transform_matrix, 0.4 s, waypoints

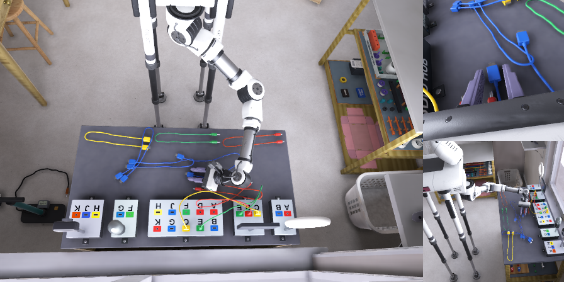R 709 17 798, -28 -80 -53, -94 33 0, 32. Base. Camera 1049 -52 1980, -38 13 -92, 8 99 10
matrix: -0.175 -0.945 -0.277 0.709 -0.505 0.328 -0.799 0.017 0.845 0.000 -0.534 0.798; gripper: 0.032
base: 0.000 0.000 0.000

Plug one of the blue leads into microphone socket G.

matrix: -0.175 -0.945 -0.277 0.712 -0.504 0.328 -0.799 0.023 0.845 0.000 -0.534 0.813
